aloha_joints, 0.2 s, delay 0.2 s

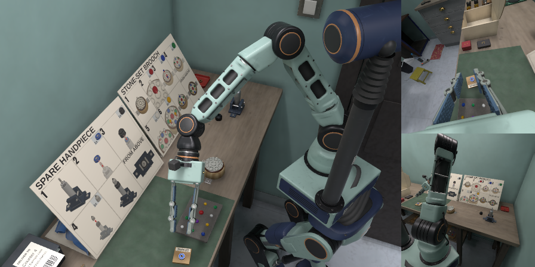R joints -31 30 36 107 47 40 78, 126 559 970, -50 55 -67, 77 64 -5, 34. Torso joints 286. Camera -383 925 1914, 55 -47 -69, -66 -76 0
[-0.540, 0.529, 0.634, 1.869, 0.813, 0.694, 1.353, 0.25, 0.286]

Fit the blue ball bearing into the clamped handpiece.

[-0.581, 0.642, 0.664, 1.873, 0.836, 0.561, 1.235, 0.25, 0.286]
